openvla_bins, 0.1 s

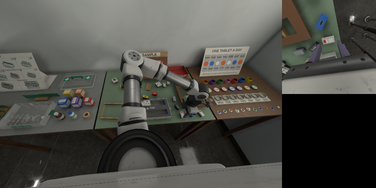R 293 125 645, -1 61 79, 1 79 -61, 52. Base. Head -4 53. Camera 650, 0 -61 -79

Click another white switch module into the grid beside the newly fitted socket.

128 129 130 128 128 128 120 128 128 128 128 128
